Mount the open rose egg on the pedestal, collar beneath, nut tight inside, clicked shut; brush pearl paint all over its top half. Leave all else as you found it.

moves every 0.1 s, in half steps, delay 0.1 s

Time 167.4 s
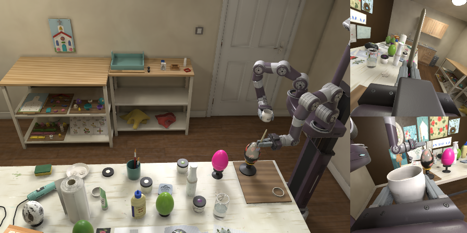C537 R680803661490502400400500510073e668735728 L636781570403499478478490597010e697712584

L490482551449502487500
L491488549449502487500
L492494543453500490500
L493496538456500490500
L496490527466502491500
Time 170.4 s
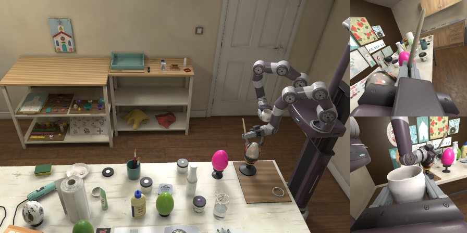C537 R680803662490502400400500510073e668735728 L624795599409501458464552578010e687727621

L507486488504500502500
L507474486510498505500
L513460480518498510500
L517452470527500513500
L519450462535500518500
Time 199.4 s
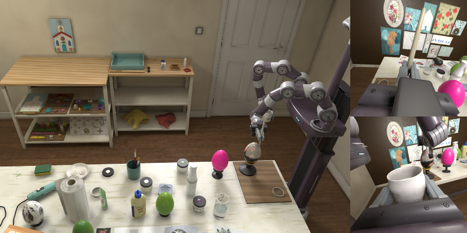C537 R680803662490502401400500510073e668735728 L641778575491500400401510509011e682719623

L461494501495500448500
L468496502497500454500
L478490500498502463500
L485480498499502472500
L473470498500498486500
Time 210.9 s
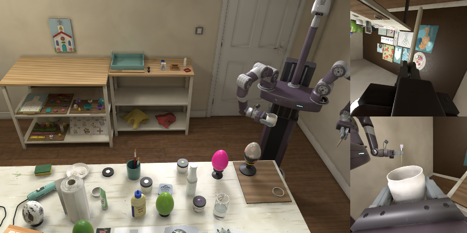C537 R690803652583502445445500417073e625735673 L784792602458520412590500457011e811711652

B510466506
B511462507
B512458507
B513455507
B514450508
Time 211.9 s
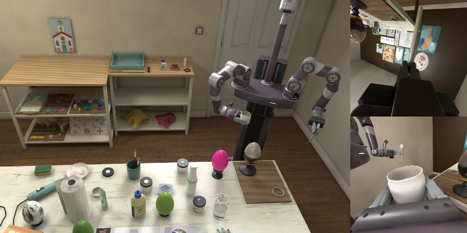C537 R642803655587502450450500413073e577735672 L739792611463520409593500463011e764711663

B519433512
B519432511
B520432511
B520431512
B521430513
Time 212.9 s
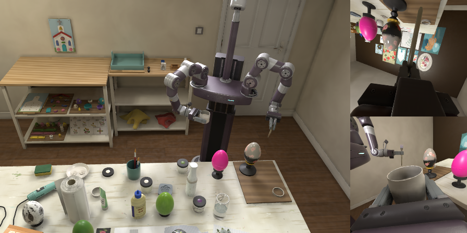C537 R569803655591502458458500409073e503735665 L670792619472520406596500471011e690711674

B518438511
B517440510
B517442510
B516445510
B515450509
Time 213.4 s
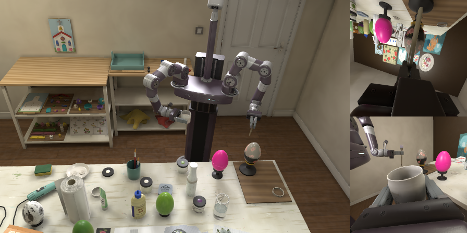C537 R537803652592502462462500407073e469735660 L639792621476520405597500475011e656711676

B513454508
B512458507
B511461506
B510466506
B508471505
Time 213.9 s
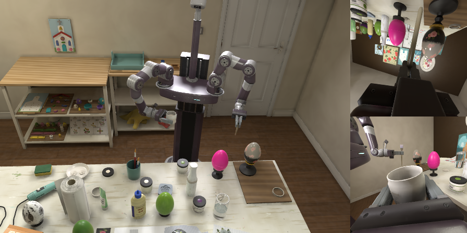C537 R512803650594502465465500406073e445735655 L615792622479520404598500478011e631711677

B507475504
B505480504
B504486503
B503492501
B501496500
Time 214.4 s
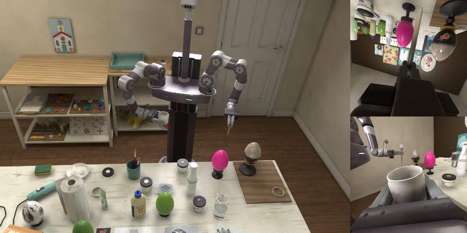C537 R500803648594502466466500406073e433735653 L603791622480520404598500480011e619711677

B501497501
B502493502
B503488502
B505482503
B507477504
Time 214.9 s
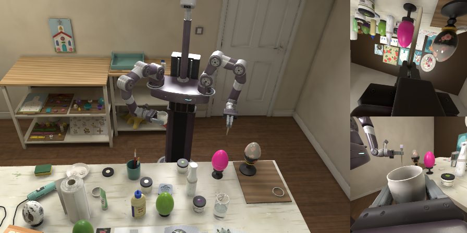C537 R498803647594502467467500406073e430735652 L602792622481520404598500480011e615711677

B508472505
B509467505
B511462506
B513458507
B514454508
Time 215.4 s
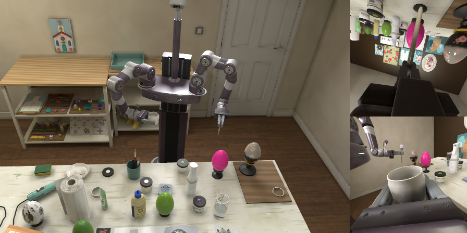C537 R482803645595502469469500405073e414735648 L586792621482520404598500482011e599711677

B514451509
B515447509
B517443510
B518440510
B519438511
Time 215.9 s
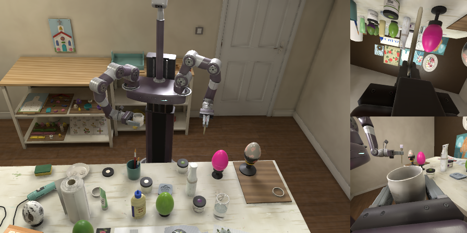C537 R455803640596502472472500404073e387735641 L560792620486520403599500486011e570711676

B519436511
B519434511
B520431512
B521431512
B521431512
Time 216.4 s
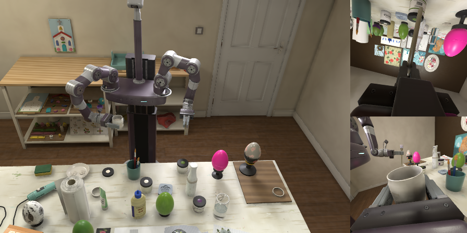C537 R421803632597502476476500403073e353735630 L526792617490520403599500490011e535711673

B520431512
B520431512
B521432512
B520433512
B519434511
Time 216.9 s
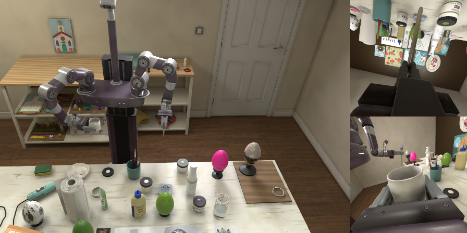C537 R385803622598502481481500402073e317735617 L491792611495520402600500495011e497711668

B519435511
B519438511
B518440510
B516444509
B516447509
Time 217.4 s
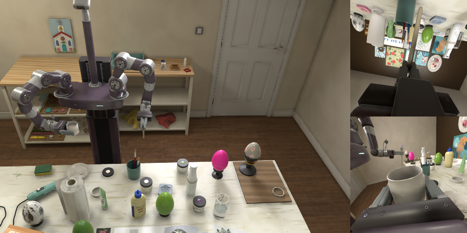C537 R352803611599502485485500401073e285735603 L458791605499520402600500499011e463711662

B515450509
B513454508
B512459507
B511463507
B510467506
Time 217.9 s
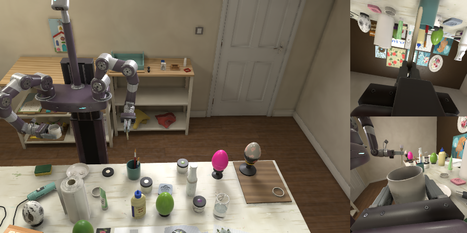C537 R328803602599502488488500401073e261735592 L434791600502520402600500502011e437711657

B508472505
B506477504
B505483503
B504488502
B502493501
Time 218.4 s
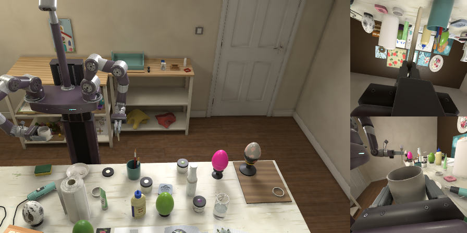C537 R315803597599502490490500401073e248735586 L421791596504520402600500504011e423711654

hold
hold
L510498489499498498500
L518494469495494496500e510506463
L530492443492490491500e507512441
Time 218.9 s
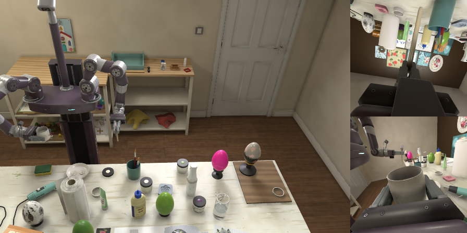C537 R314803597599502490490500401073e247735585 L421792595505520402600499505011e421711652

L542492421490486485500
L547492411489482483500
L551490408488480484500
L552490410488478484500
L549496414486476485500
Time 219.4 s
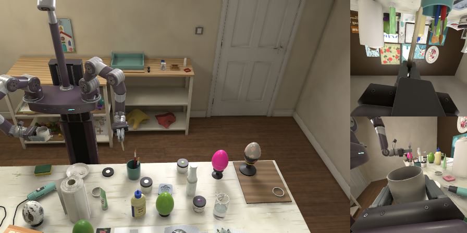C537 R314803596599502490490500401073e247735585 L432790573519510402598488518011e419716632

L540512429486476493500
L530530447487480501500
L516550473492488503500
L507566493
L503570505
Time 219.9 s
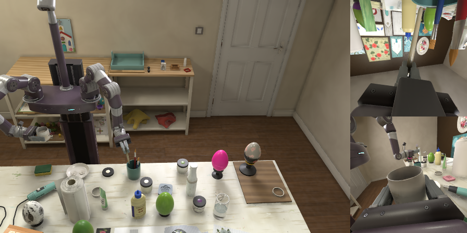C537 R314803596599502490490500401073e247735585 L442797556536497407592486536011e416730617

L502566506
L503560505
L505554504
L503548505
L503538505
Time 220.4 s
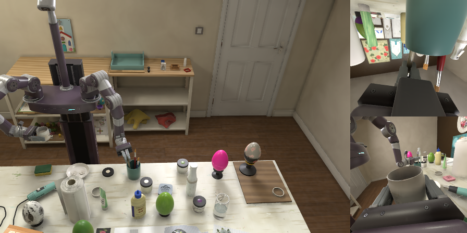C537 R314803596599502490490500401073e247735585 L443814556536497407592486536011e418748615

L503526505
L502518503
L499508503
hold
hold
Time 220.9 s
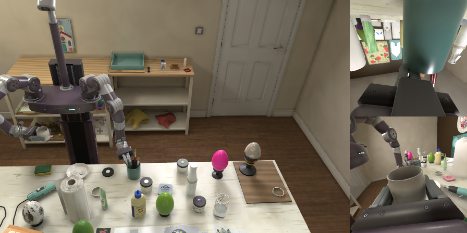C537 R314803597599502490490500401073e247735585 L444821556536497407592486536011e418755616

hold
R514496503 L499504503501500502510
R529492505500498500500 L499504503501500502504
R549488507499496498500
R565486506499496498500
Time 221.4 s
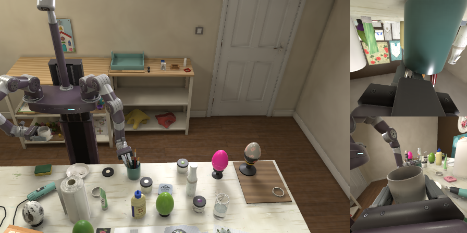C537 R317802597600502491491500400073e251735584 L444822556536498407592486536021e418755616

R573486506 L499496503499500498504
R574484505502498499500 L499496503
R574484505
R569486504499498498500 L499496503500500500505
R553490504
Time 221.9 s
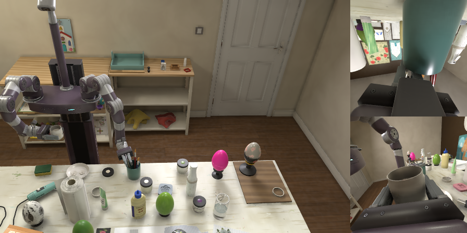C537 R337799597600502494494500400073e278732579 L444822556536497407592486536019e418755616

R533492503
R514494503
L497498502500500500505
L497498502
hold
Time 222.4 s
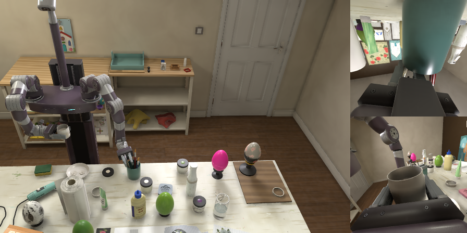C537 R345798598600501494494500400073e290731581 L444822556536498407592486536029e418755616

hold
L498498504
R497498502 L494498513
L488498526
L483498537
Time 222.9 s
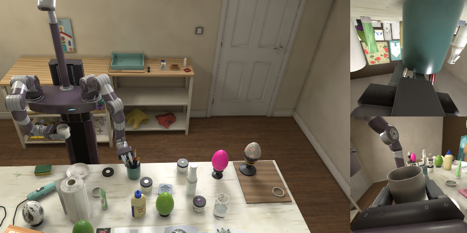C537 R345798598600501494494500400073e290731581 L444822558537498407592486536029e418755617

L479498545
L475500554505504497500
L472502556515510493500
L469506541529522486500
L469510522544532479500
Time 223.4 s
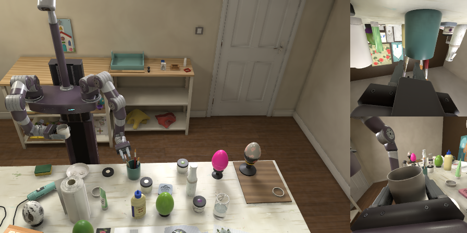C537 R345798598600501494494500400073e289731581 L438822570533502406593482533029e421752624

L466512510555542472500
L464514506563552465540
L464516506567556460540
L467516507567554457540
L473516506569554456523
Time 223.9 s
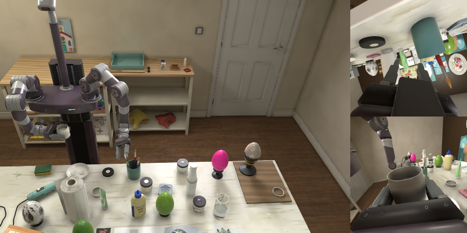C537 R345798598600501494494500400073e289731581 L429827573502546411585452477065e424731628

L476518503571552455500
L481518500570548453500
L483516499570542450500
L485516498573536447500
L481512493572528449500
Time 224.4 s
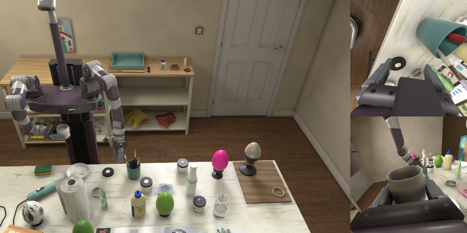C537 R345798598600501494494500400073e289731581 L424832574501591459538461416088e409713615

L468510487564518466500
L453514482555508489500
L446520482535500511500
L450518485504496528500
L464510488485494533500
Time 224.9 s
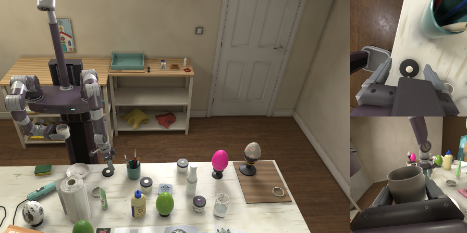C537 R345798597600501494494500400073e290731581 L415837570518598509518505402088e394717594

L479504492485494524500
L490502495489496512500
hold
hold
hold
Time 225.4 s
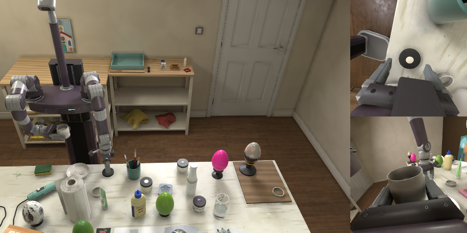C537 R345798598600501494494499400073e289731581 L409839568500600500521500402088e398717594

hold
hold
hold
R497496502
hold
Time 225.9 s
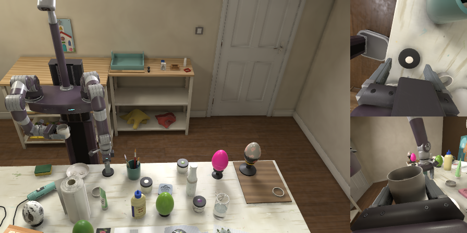C537 R345798598600501494494500400073e289731581 L409839568500600500522500402088e398717594

R497498502
hold
hold
L498512501
L496528498
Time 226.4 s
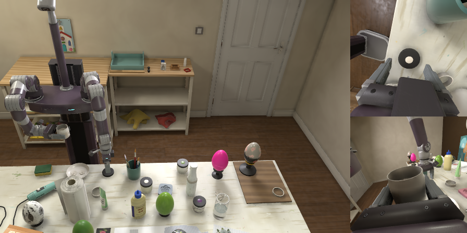C537 R345798598600501494494500400073e289731581 L409839568500600500522500402088e398717594

L494538499
L494542499500502500500
L497538499
L498528501
L499514503
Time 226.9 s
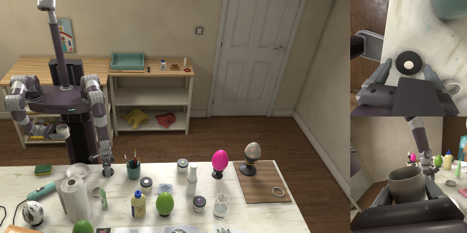C537 R345798598600501494494500400073e289731581 L408850567500600501521501402088e399727591

L499502503500500500460
L499498503500500500460
L498498501500500500460
L498498501500500500490
L498496501497500499490
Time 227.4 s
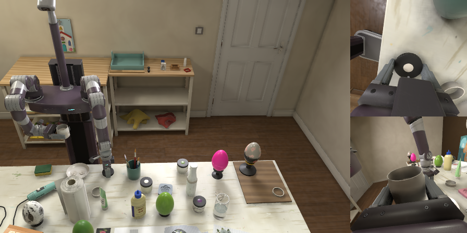C537 R345798598600501494494500400073e289731581 L408852567500600501521501402072e399729591

L498482504497500499490
L496464505500500500500
L490444506503498501500
L480428510503496501500
L466412517503492498500
